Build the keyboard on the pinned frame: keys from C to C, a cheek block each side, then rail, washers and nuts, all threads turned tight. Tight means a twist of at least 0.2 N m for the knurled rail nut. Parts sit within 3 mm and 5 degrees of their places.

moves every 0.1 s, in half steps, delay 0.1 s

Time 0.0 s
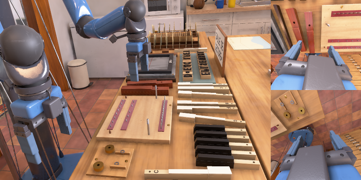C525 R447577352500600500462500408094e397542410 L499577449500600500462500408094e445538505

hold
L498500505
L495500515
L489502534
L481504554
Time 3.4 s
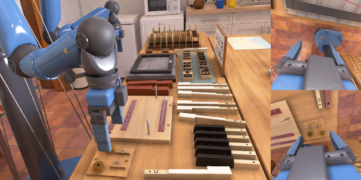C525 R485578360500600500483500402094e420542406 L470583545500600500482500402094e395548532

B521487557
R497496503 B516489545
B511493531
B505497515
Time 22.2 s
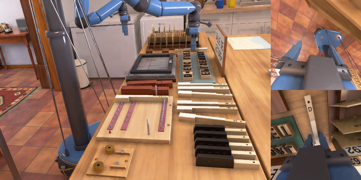C525 R580596583500600500519500598027e506521558 L476583672500600500517500401094e410548633

hold
hold
hold
R498498501
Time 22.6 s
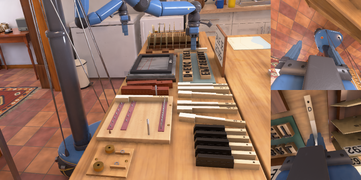C525 R580596584500600500519500598014e506521558 L476583672500600500517500401094e410548633

R498494501500500500495
R500488500
R500484500
R500486500
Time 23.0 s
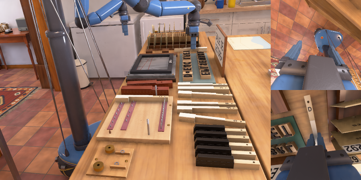C525 R580594584500600500519500598014e506521558 L476583672500600500517500401094e410548633

R499492498
hold
R500498500
hold
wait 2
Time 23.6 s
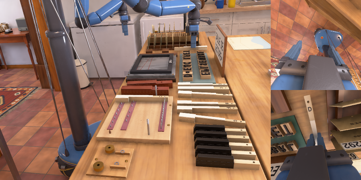C525 R580593584500600500519500598014e505522558 L476583672500600500517500401094e410548633

R500494500 L500494500
R500482500e497484499 L500482500e500482500
R500466500e497468499 L500466500e500464500
R500454500e497460499 L500454500e500458500
R497454499e497462499 L497454499e501460502
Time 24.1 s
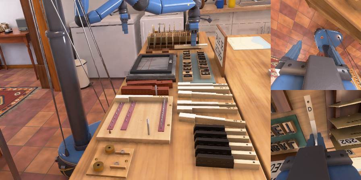C525 R580589584500600500519500598014e505518558 L476579673500600500517500401094e410544634

R497460499e497462499 L498460501e500460500
R500474500e500464500 L500476500e497464497
hold
hold
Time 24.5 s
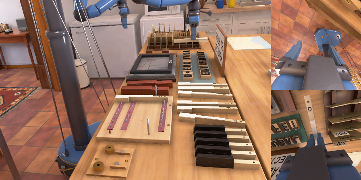C525 R580580583500600500519500598014e505510558 L476570673500600500517500401094e410536634

hold
hold
hold
R500490500
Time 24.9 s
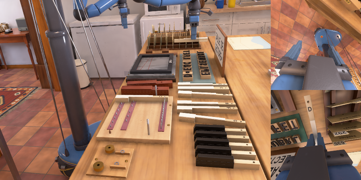C525 R580580584500600500519500598014e505510558 L476570672500600500517500401094e410536633

R497476499
R494458496
R488446491500504500500
R478450487500524500500
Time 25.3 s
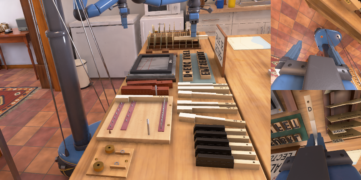C525 R579575583500600500519500598014e504511557 L476570672500600500517500401094e410536633

R467464480500546500500
R458480473500558500500
R452492468498562501500
R450498467499564503500
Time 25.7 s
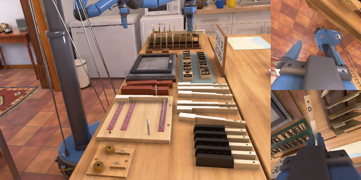C525 R573567579501600500547500588014e497518554 L476570672500600500517500401094e410536633

R450500467501564502500
R449500465500564500500
R447500464500566500500
R447500466500566500500
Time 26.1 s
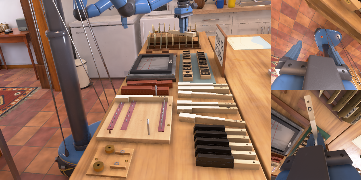C525 R562567572500600500583500556014e487525549 L476570672500600500517500401094e410536633

R449500465499566503500
R449500465500564500500
R450500467501564497500
R451500469503562497500
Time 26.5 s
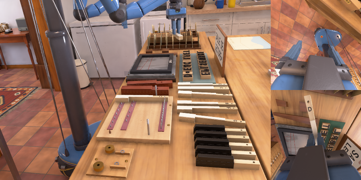C525 R550567564501600500600499509014e476531545 L476570672500600500517500401094e410536633

R452500468502562495500
R454500468502562495500
R452500468502562495500
R450500467504564499500
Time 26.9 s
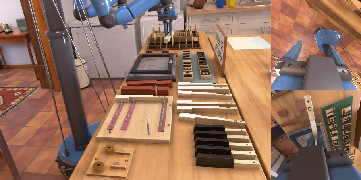C525 R539567557505600501593496462014e463535541 L476570672500600500517500401094e410536633

R449500465504564501500
R452500466504562499500
R452500466503562497500
R452500468504562499500
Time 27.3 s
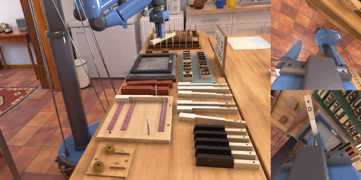C525 R528567550507600501564496423014e451537537 L476570672500600500517500401094e410536633

R455502469505560502500
R461510476504560505500
R467520480501560508500
R476530487500556511500
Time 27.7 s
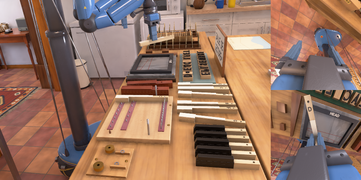C525 R519568544507600501523500403014e440537536 L476570672500600500517500401094e410536633

R487534492500550511500
R494528496500536506500
R497516499501520502500
R498508501501510502500
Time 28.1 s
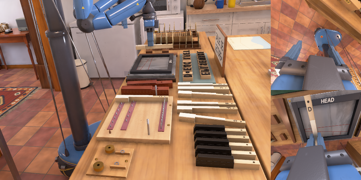C525 R515575542500600500486500401014e438537536 L476570672500600500517500401094e410536633

hold
hold
hold
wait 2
R502498499
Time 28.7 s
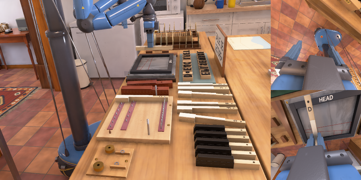C525 R515576542499600500482500402014e438537536 L476570672500600500517500401094e410536633

hold
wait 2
B500499500
B499496500
R500500500 B497491500
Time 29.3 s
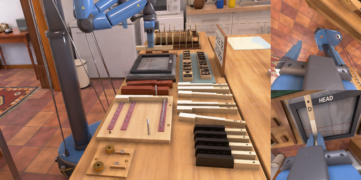C525 R515575542499600500482500402014e439537536 L476570672500600500517500401094e410536633

B495486500
B493481500
B491477500
B490473500
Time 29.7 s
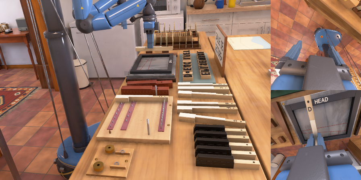C525 R514576536499600500482500402014e438537530 L475571667500600500517499401094e409536628

B489469501
B488466501
B486463500
B485460500
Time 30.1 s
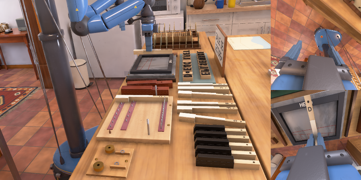C525 R512575522499600500482500402014e435537516 L472570653500600500517500401094e407536614

B485457500
B484455500
L499498498 B483453500
B483452501
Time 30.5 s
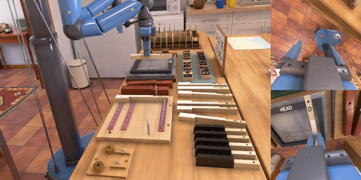C525 R508575503499600500482500402014e432537496 L469570633500600500517500401094e403536594

B483451501
B482451500
B482452500
B483452500
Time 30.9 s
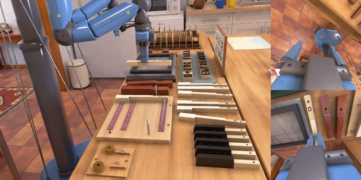C525 R505576480499600500482500402014e428537474 L465570611500600500517500401094e399536571

B483453500
B483455500
B484457500
B486459500
